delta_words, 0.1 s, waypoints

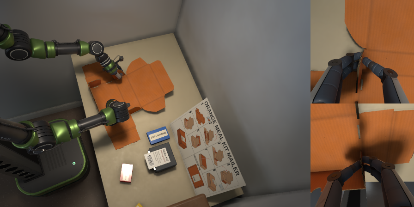R -105 1274 460, -10 99 -5, 42 -1 -91, 0, tips 0 -8 144, 12 6 146, -12 7 145. L -78 1275 733, 41 89 19, 42 0 -91, 0, tips 0 8 144, 12 -9 147, -12 -9 146. Base. Camera 2106, 9 91 40, 100 -10 0

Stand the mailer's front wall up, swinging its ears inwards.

R left 2 down 2 away 1 cw 1t500512495i500492496m500488494 L right 2 up 1 away 1 tipnear 6 tipleft 13 open 12t500507500i500493500m500494500 B500499500
